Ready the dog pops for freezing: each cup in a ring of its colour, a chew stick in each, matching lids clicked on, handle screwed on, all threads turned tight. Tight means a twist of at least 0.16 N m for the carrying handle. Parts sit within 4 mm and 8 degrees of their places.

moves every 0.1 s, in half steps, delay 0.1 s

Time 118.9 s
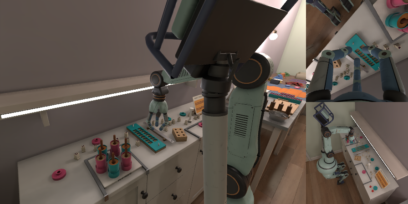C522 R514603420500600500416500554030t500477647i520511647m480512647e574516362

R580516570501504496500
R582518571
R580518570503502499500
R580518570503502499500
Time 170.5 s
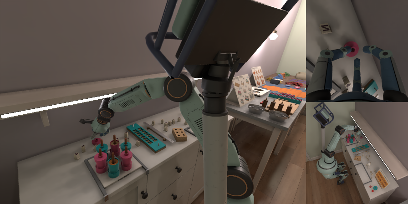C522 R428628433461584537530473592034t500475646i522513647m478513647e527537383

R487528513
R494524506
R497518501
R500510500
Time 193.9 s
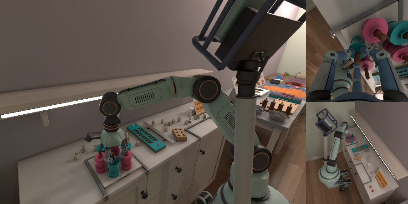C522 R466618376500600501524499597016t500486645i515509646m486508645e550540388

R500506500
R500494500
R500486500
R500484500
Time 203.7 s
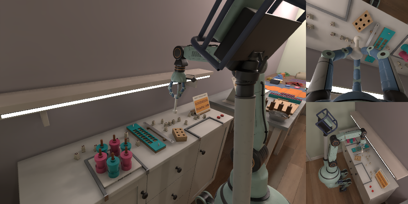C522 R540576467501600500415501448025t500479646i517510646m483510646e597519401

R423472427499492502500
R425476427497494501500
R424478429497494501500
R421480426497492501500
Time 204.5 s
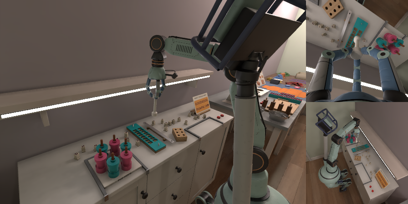C522 R506566434500600500421501439025t500479646i517510646m483510646e587521403

R422498424497492501500
R421502426497492501500
R421508426498492499500
R423516427500494500500
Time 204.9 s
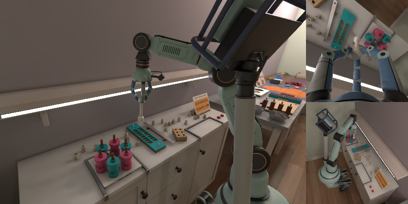C522 R489566417500600500425500434025t500479646i517510646m483510646e573526401

R425524427499494502500
R428536430499492502500
R430550435497492501500
R440564445497494501500i484490491
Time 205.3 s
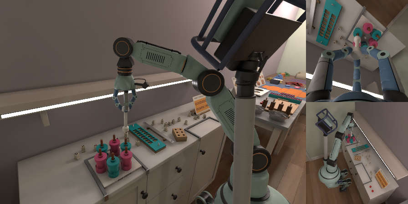C522 R473572402500600500429501430025t500479646i517510646m483510646e557535396

R450578452499496502500
R468580469
R481576481500498500500
R492556493
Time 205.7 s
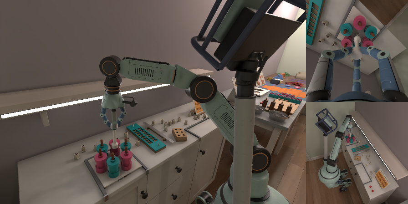C522 R463589393500600500431500428025t500479646i517509646m483510646e549541392

R496538499
R500516500
hold
hold
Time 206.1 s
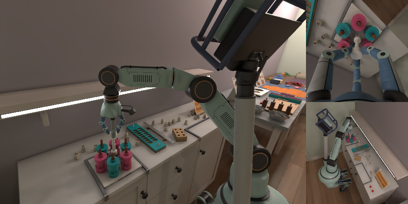C522 R462596392500600500431500428025t500479646i517509646m483510646e549541393

hold
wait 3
R498510499502500501500
R498518499504500499500
R498520499
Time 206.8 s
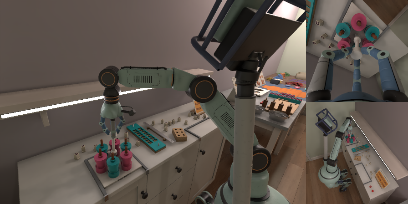C522 R462598392500600501431501428025t500479646i517509646m483510646e549541393

R500520500
R500518500
R500514500
R500508500t500514493m516489490
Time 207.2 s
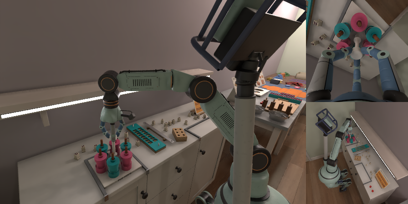C522 R462602392501600502431502428025t500479646i517509646m483510646e549541393

hold
hold
hold
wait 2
R501502503497500501500
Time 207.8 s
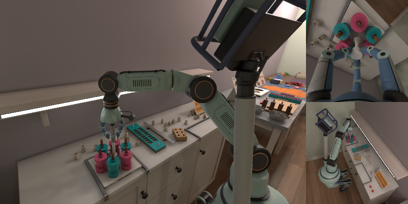C522 R462602392500600502431502428025t500479645i517510646m483510646e549541393

R503502503496508501500
R502502501497546501500
R502502501498586499500
R502502501498604499500
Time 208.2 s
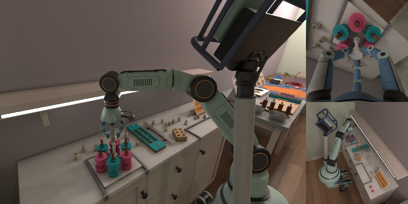C522 R462602392500600500421500438025t500479645i517510646m483511646e550540393

R502502501498608499500
R502502501500610500500m516487491
R500502500500610500500
R500502500498608499500
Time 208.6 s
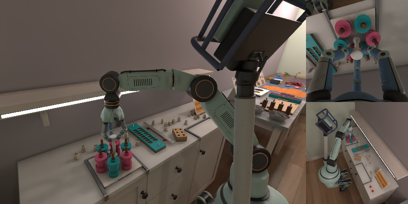C522 R462602392500600500401500514025t500479645i517510646m483511646e550540393

R502502501498610499500
R503502499498608499500
R501502498500608500500
R501502498500608500500
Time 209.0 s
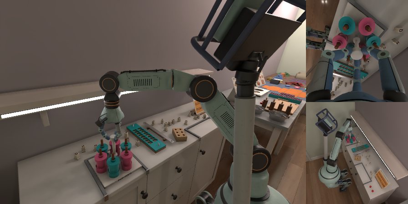C522 R462602392500600500442500581025t500479645i517510646m483511646e550540393

R501502498498608499500
R501502498497608501500
R501502498500606500500
R501502498500610500500
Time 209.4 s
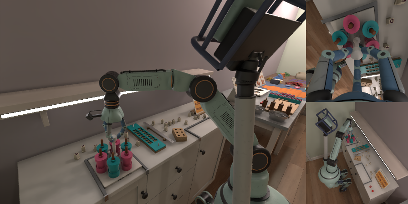C522 R462602392500600500519500598025t500479645i517510646m483511646e550540393

R499502497500610500500
R499502497497608501500
R499502497497598501500i483491491m515487491
R500502500500562500500
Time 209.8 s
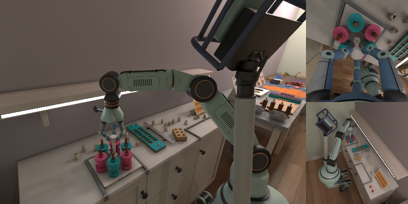C522 R463602392500600500585500552025t500479645i517509646m483511646e550540393

hold
hold
hold
R498502499500494500500t500507497i491495496m508493496
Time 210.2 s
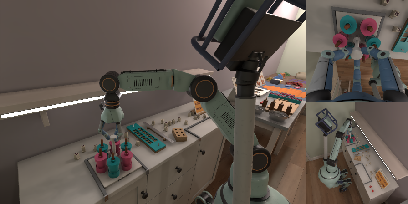C522 R463602392500600500596500527025t500479645i517510646m483510646e550540393

R498502499500486500500t500501500i499500500m501500500
R498502499500474500500t500498500i502501500m498501500
R499502497500460500500t500496500i504501500m497502500
R501502498500432500500i503501500
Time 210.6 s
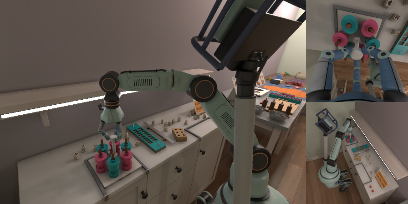C522 R462602392500600500593500537028t500478646i518511646m481511646e549540393

R500500500500406500500
R499500502502396501500t500501500i501500500
R500500500502394501500t500499500i502501500m498501500
R500500500500394500500i503501500m498502500
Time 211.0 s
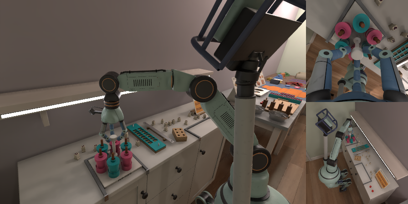C522 R462603392500600500553500585033t500475645i521512646m479512646e549540393

R500500500500394500500t500498501m498502501
R500500500500394500500t500498501i502501501m498501501
R500500500502392501500
R500502500502394501500m499500500
